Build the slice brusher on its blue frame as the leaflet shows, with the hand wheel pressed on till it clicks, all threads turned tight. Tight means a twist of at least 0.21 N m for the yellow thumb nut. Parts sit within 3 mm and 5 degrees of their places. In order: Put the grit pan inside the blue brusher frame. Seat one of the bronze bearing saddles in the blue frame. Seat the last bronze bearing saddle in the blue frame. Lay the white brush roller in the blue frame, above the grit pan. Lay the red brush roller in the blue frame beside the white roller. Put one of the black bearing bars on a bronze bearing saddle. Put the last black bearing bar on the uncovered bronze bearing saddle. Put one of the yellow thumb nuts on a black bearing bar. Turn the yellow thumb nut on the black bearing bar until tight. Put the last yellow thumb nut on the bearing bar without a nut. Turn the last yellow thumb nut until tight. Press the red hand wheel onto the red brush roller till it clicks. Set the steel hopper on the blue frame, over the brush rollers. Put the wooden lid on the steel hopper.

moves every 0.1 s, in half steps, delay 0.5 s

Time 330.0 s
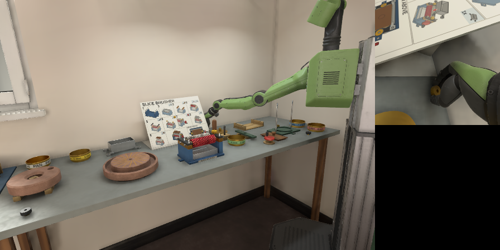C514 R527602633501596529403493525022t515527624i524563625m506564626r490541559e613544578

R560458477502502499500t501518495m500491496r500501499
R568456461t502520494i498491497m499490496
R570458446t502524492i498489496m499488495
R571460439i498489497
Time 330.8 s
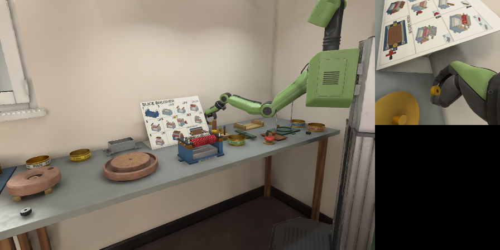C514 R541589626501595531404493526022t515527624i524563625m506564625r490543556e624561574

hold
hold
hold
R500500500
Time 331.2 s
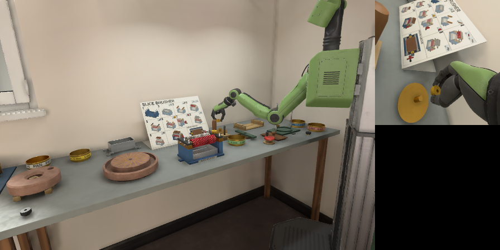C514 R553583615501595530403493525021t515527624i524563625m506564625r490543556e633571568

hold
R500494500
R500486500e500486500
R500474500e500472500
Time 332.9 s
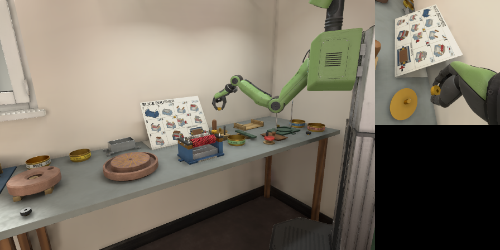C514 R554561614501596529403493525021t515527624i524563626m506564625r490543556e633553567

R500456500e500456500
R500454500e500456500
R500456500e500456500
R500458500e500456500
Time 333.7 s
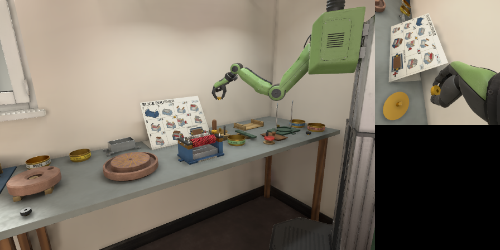C514 R554541614501596529403493525021t515527624i524563626m506564625r490543556e633532567

R502462499e504458499
R502472499e503464497
R500484500e502478499
hold
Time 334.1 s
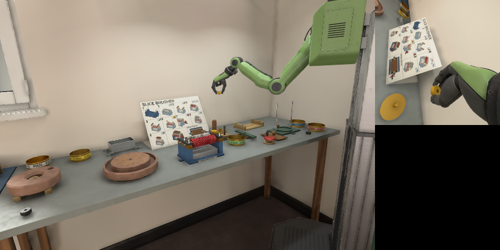C514 R554533614501596529403493525021t515527624i524563625m506564626r490543556e633525567

hold
hold
hold
hold
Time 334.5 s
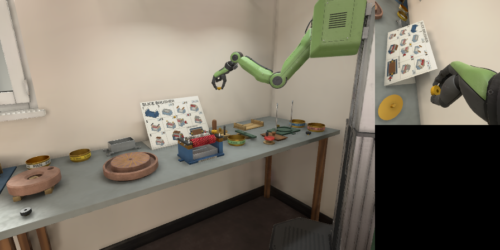C514 R554526614501596529403493525021t515527624i524563625m506564626r490543556e634516567

B498500502
B491500512
B479499528
R503496495 B465499546
B454498558
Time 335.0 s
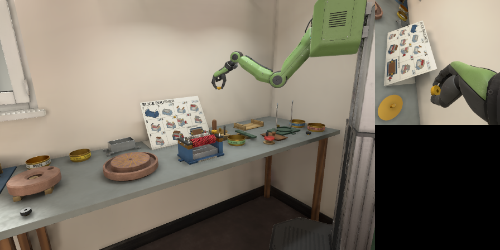C514 R554526614501596529403493525021t515527624i524563625m506564626r490543556e634516567

R506492492 B448497567
B445496572
B446497569
B451497562
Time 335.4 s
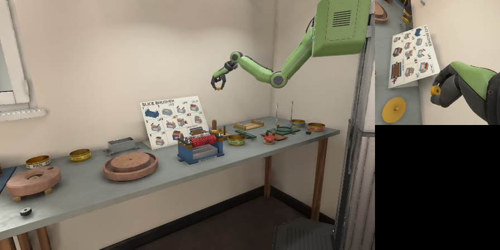C514 R551527606499596529402493520021t515527624i524563625m506564626r490543556e635516564

B460498552
B471499538
R496502501 B484499518
R495504504 B495500509
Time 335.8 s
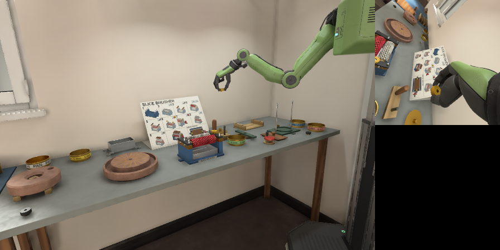C514 R553526571493596528400493500021t515527624i524563625m506564626r490543556e640516548

R495504505 B501500512
B502500526
R499500496 B501500541
B500500553
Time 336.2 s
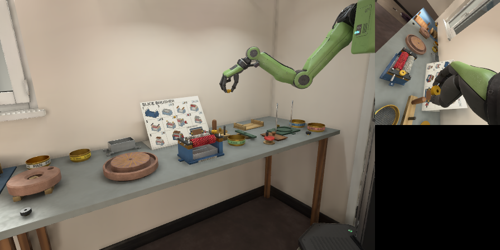C514 R558526548489596527401493487021t515527624i524563625m506564626r490543556e648516535

R500498494 B499500562
B499500570
B500500576
B500500579
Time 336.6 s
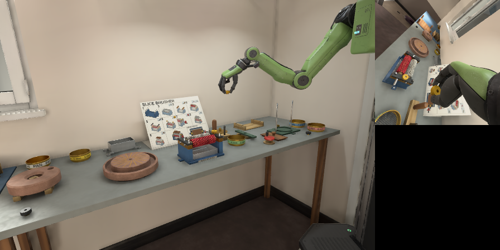C514 R554526541488596527402493482021t515527624i524563625m506564626r490543556e647516533

B500500580
R501498498 B500500579
B500500575
B500500569
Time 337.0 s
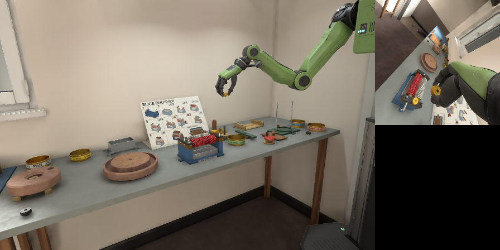C514 R545526506483596523408493462021t515527624i524563625m506564626r490543556e637516516

B500500560
B500500550
R501500502 B500500539
B500500526
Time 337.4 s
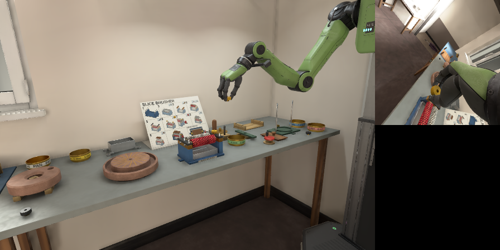C514 R543526471479596520417493444021t515527624i524563625m506564626r490543556e632516503

B500500512
R501500502 B505500502
B514499497
R498500501 B526499494
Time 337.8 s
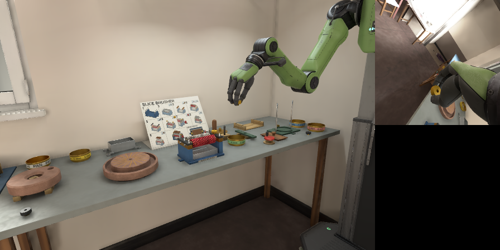C514 R547526444476596516428493431021t515527624i524563625m506564626r490543556e629516488

B537499493
B548499493
B556499490
B563499488
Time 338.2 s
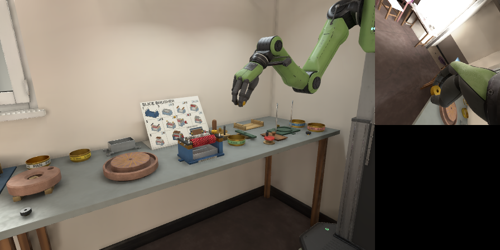C514 R547526438475596515430493429021t515527624i524563625m506564626r490543556e627516483

Rt503523493i497487495 B567499488
B569499487
B569499487
Rt502519495i499490497m500493498 B567499487
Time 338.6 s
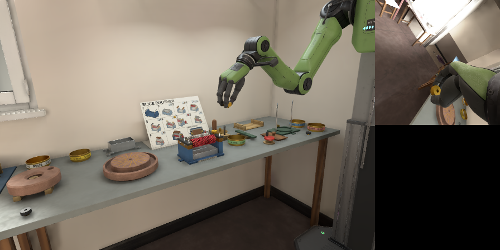C514 R532526434475596516428493431021t515527624i524563625m506564626r490543556e616516479

Rt502517495i499491497m500494498 B563499488
B556499489
R502498501 B547499491
B537500494
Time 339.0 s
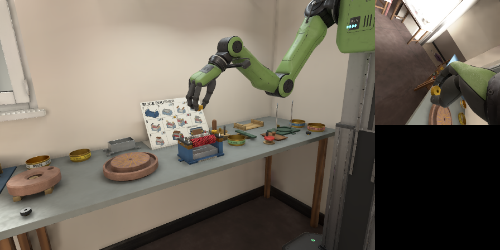C514 R503526426476596517425493434021t515527624i523563625m506563626r490543556e587516466

B526500496
B515500497
hold
hold
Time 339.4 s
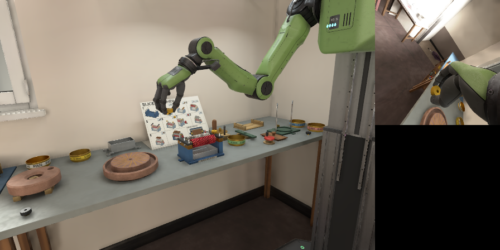C514 R482526421477596518423493436022t515527624i524563625m506564626r490543556e570516460

hold
hold
hold
hold
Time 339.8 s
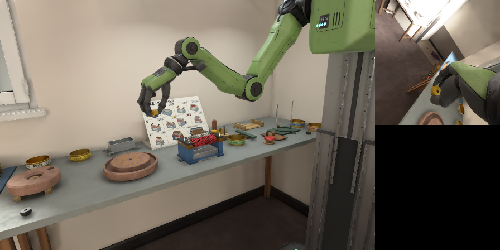C514 R473527419477596518423493437022t515527624i524563625m506564626r490543556e559516456

hold
hold
R502516524499508498500
R503538549499516496500
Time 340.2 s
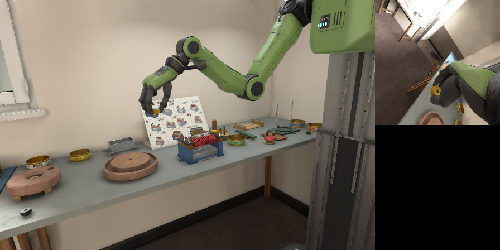C514 R474526419477596518423493437022t515527624i524563625m506564626r490543556e559516456

R503554574501522496500
R507558587501526496500
R511558594501528496500
R513558594501528498500
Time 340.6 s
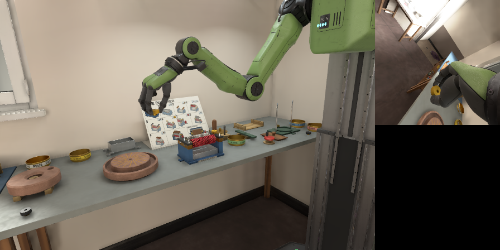C514 R474527421478596518421493439022t515527624i524563625m506564626r490543556e559516457

R514554596502528499500
R516550597502528499500
R521544600502526499500
R523542601504526501500
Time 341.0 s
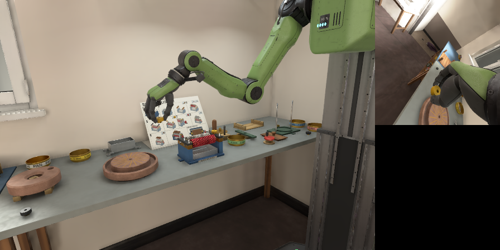C514 R475537435484596521413496451022t515527624i524563625m506564626r490543556e562520466

R526538603505526503500
R526534603503524503500
R528530602504524505500
R530526602504524505500
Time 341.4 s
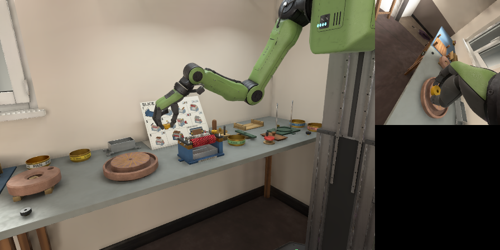C514 R479548455489596524405497469022t515527624i524563625m506564626r490543556e568523482

R532524603504524505500
R532524603504522505500
R529528590503520503500
R524534572500518500500
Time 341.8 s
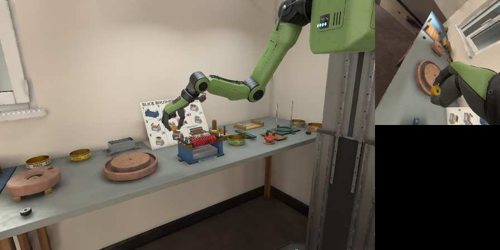C514 R485557479492596528401495489022t515527624i524563625m506564626r490543556e578522503

R512538538497514497500
R503536510496508495500
R498526494
R499512496
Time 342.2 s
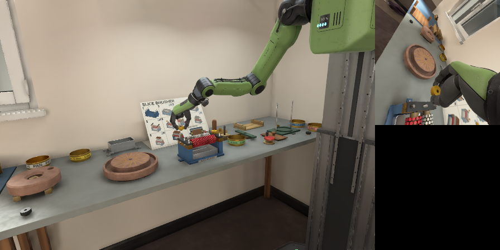C514 R491561497493595531400492502022t515527624i524563625m506564626r490543556e583517517

hold
R500500500500500500500
hold
Rt501517495m500492497
